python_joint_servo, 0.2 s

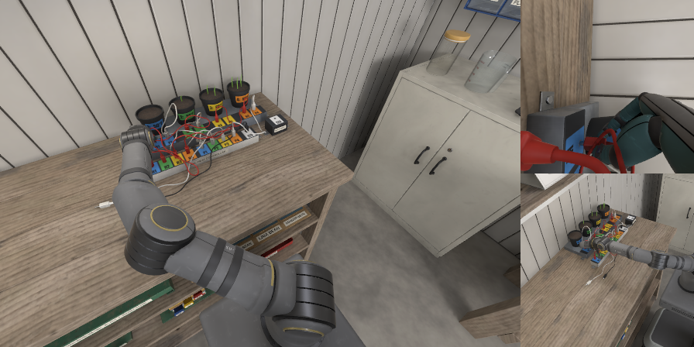R joints -52 63 -65 69 -123 -16 130, 714 128 68, 48 -50 -72, 84 50 21, 1, tips 9 29 104, 13 47 105, 5 38 53. Torso joints 480. Base. Head -30 49. Camera 7 120 570, 57 -34 -75, -51 -86 0
arm.servo_j([-0.915, 1.095, -1.133, 1.205, -2.151, -0.278, 2.275])
arm.gripper.move(0.001)
arm.move_thumb(0.009, 0.029, 0.104)
arm.move_index(0.013, 0.047, 0.105)
arm.move_middle(0.005, 0.038, 0.053)
torso.move(0.480)
base.move(0.000, 0.000, 0.000)
head.move(-0.532, 0.849)

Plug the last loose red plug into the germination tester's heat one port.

arm.servo_j([-0.909, 1.101, -1.115, 1.213, -2.143, -0.262, 2.264])
arm.gripper.move(0.000)
arm.move_thumb(0.014, 0.048, 0.097)
arm.move_index(0.017, 0.028, 0.097)
